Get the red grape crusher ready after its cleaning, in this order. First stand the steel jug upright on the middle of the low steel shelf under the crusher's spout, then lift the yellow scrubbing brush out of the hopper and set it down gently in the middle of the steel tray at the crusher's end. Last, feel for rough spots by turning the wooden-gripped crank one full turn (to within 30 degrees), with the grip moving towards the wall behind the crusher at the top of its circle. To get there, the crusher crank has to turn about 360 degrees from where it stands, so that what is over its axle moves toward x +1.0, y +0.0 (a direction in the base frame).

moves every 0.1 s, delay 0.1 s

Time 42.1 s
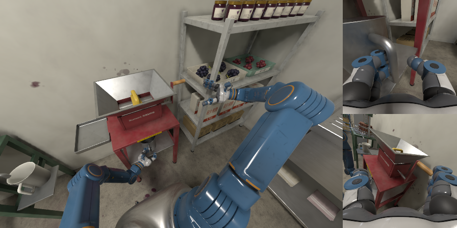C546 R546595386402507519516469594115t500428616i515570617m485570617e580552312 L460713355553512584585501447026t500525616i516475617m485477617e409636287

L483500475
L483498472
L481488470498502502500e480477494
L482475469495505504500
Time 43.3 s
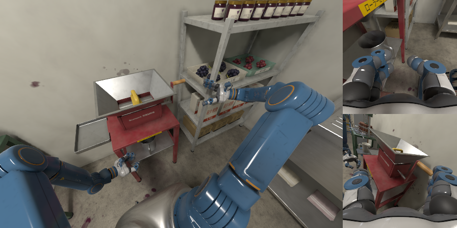C546 R546595386402507519516469594115t500428616i515570617m485570617e580552312 L440676324564542564570502428026t500525616i516476617m485476617e395577279

L487447488493506506500
L485447490494504506500
L483447493495503506500
L482447495496502505500
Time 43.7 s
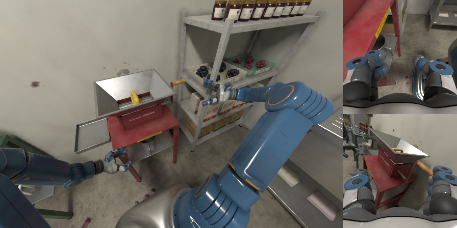C546 R546595386402507519516469594115t500428616i515570617m485570617e580552312 L434653318565555553563501422047t500536616i516466617m485466617e404549267

L481447496496502504500
L481447496497501504500
L481448496497501505500
L482448497497501504500
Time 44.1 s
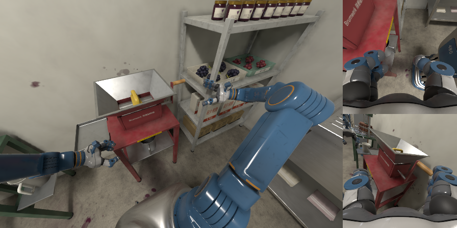C546 R546595386402507519516469594115t500428616i515570617m485570617e580552312 L426630316562562548561500421050t500537616i516464617m485465617e413533250

L482448499496500504500
L482448502496498504500
L486449510497495504500
L490452520497492503500
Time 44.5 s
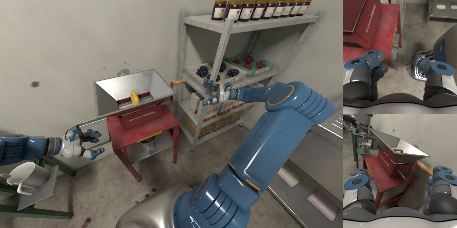C546 R546595386402507519516469594115t500428616i515570617m485570617e580552312 L418607315557569545562500421050t500537616i516464617m485465617e420526236

L496459532497488502500
L501466541498484502500
L507474547498482501500
L509480549499481501500
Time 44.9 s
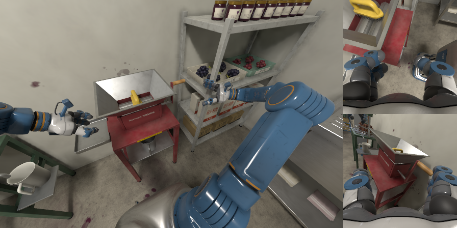C546 R546595386402507519516469594115t500428616i515570617m485570617e580552312 L416589328546573551574500433050t500537616i516464617m485465617e423525234

L510483550499481501500e515499526
L511484550500481500500e519500529
L512486548500481500500
L511490546500480501500
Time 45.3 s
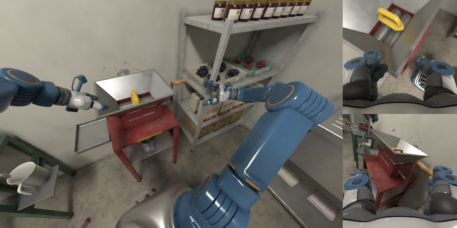C546 R546595386402507519516469594115t500428616i515570617m485570617e580552312 L420581350529575560590500456050t500537616i516464617m485465617e429525246

L512494544500480501500
L514499541501481500500
L515504537501481500500
L515508533502480501500
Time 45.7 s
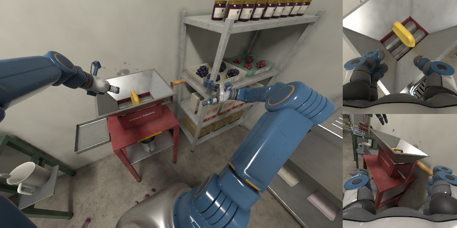C546 R546595386402507519516469594115t500428616i515570617m485570617e580552312 L425578369511575565599500483050t500537616i516464617m485465617e440527259

L517512530503481501500
L518516528503481500500
L517519526503481500500
L518519525503481501500
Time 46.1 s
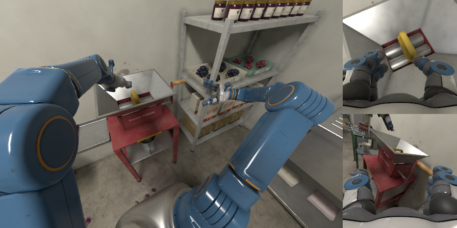C546 R546595386402507519516469594115t500428616i515570617m485570617e580552312 L432583383491573568599501512050t500537616i516464617m485465617e456532271

L518517523503482501500
L516515521503484501500
L512513517502487500500
L509510513501490500500
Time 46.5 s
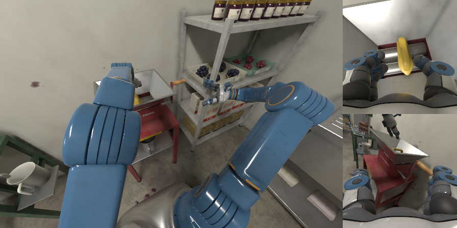C546 R546595386402507519516469594115t500428616i515570617m485570617e580552312 L439590392474570566594501535050t500537616i516464617m485465617e473544283

L505506507501495500500
hold
hold
L499499499500500500500
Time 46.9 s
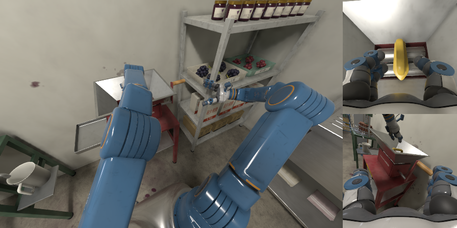C546 R546595386402507519516469594115t500428616i515570617m485570617e580552312 L443593397467569564589500546050t500537616i516464617m485465617e478551287

L499501501
L497507506
L494514511
L492520516
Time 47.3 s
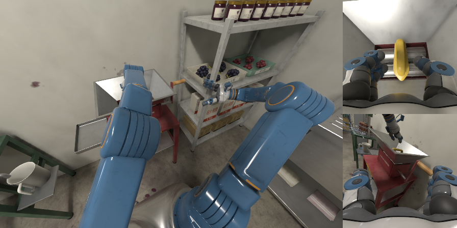C546 R546595386402507519516469594115t500428616i515570617m485570617e580552312 L442594397467569564589500546050t500537616i516464617m485465617e477552288

L491523518
L492523516
L492520514
L494516512
